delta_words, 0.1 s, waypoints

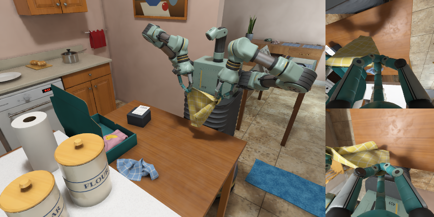R 136 424 944, 22 94 -28, -34 34 88, 0, tips 0 -4 146, 5 3 149, -6 8 149. L 275 414 832, -19 98 5, 91 20 -36, 0, tips 0 5 147, 6 -1 144, -6 -10 145. Base. Camera 710, -1 50 87, 100 1 0

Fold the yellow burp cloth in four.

R left 1 up 6 away 4 tipaway 2 tipleft 2 open 52t500530476i460477459m537474461 L right 2 down 6 away 4 cw 1 open 36t500471478i469515471m530523471 B500500500
